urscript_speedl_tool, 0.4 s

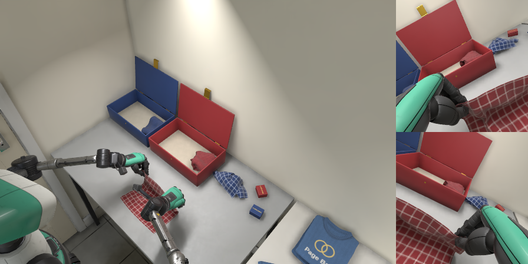R -120 1103 659, -7 96 26, 70 -14 70, 0, tips 14 41 125, 22 49 125, 4 48 126, -13 47 122, -27 49 109. L -241 1097 792, 27 96 -6, -70 15 -69, 0, tips 14 -40 124, 20 -49 125, 4 -48 126, -12 -47 122, -28 -49 110. Base. Camera 1205, -1 73 69, 100 1 0

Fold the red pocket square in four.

speedl(in_tool([0.010, -0.076, -0.005, -0.31, -0.01, -0.03]), a=5) # right
rq_move(255) # right
set_thumb([0.000, 0.000, 0.000]) # right
set_index([0.000, 0.000, 0.000]) # right
set_middle([0.000, 0.000, 0.000]) # right
set_ring([0.000, 0.000, 0.000]) # right
set_little([0.000, 0.000, 0.000]) # right
speedl(in_tool([-0.012, 0.076, -0.005, 0.31, -0.02, 0.10]), a=5) # left
rq_move(255) # left
set_thumb([0.000, 0.000, 0.000]) # left
set_index([0.000, 0.000, 0.000]) # left
set_middle([0.000, 0.000, 0.000]) # left
set_ring([0.000, 0.000, 0.000]) # left
set_little([0.000, 0.000, 0.000]) # left
set_base([0.000, 0.000, 0.000])
